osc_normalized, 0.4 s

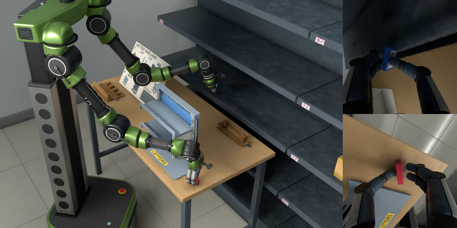R 653 -214 24, -2 -5 -100, -28 -96 5, 26, tips 0 -22 145, 12 21 147, -12 21 147. L 670 442 150, 16 63 -76, 34 -76 -56, 3, tips 0 -12 134, 12 -32 149, -12 -32 149. Base. Camera 832 -1674 1421, -16 81 -57, 98 19 0

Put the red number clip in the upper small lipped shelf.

[0.000, 0.000, 0.000, 0.000, 0.000, 0.000, 0.81, 0.000, 0.046, 0.000, 0.000, -0.048, 0.001, 0.000, -0.048, 0.001, 0.000, 0.000, 0.000, 0.000, 0.000, 0.000, 1.00, 0.000, 0.000, 0.000, 0.000, 0.000, 0.000, 0.000, 0.000, 0.000, 0.000, 0.000, 0.000]
